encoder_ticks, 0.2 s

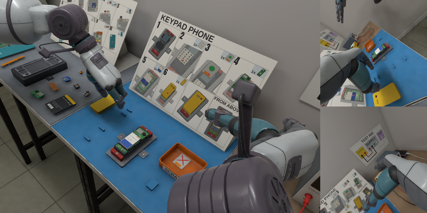R joints 78 64 -16 143 -136 87 -50, 664 -257 294, 66 60 -45, 63 -77 -11, 119, tips 21 -14 152, 30 130 154, 6 130 155. L joints 121 60 -82 116 101 -56 -41, 680 149 77, 24 -1 -97, -2 100 -1, 35, tips 22 -20 153, 22 -95 155, 9 -55 93. Torso joints 277. Camera 321 -302 586, 59 43 -68, 65 -75 9
2939,2773,1867,3671,502,3039,1473,119,21,-14,152,30,130,154,6,130,155,3430,2734,1110,3370,3201,1411,1577,35,22,-20,153,22,-95,155,9,-55,93,277

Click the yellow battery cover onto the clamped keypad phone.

2945,2772,1866,3670,504,3043,1473,119,21,-14,152,30,130,154,6,130,155,3428,2768,1111,3364,3205,1424,1522,35,22,-20,153,22,-96,155,9,-55,93,275
